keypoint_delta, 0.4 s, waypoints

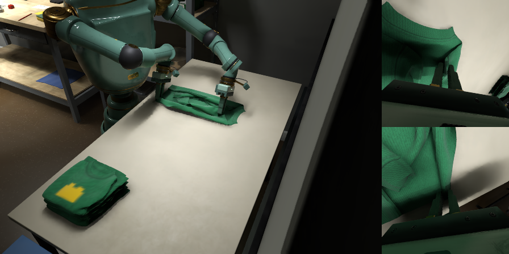R -153 740 1145, -19 91 -36, -42 -41 -81, 14. L 143 729 1010, -20 89 -41, -41 -45 -79, 13. Base. Camera 763, 1 63 77, 100 -1 0

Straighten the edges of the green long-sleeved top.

R502497502505505509501502500 L501501507494493488505506509 B500500500
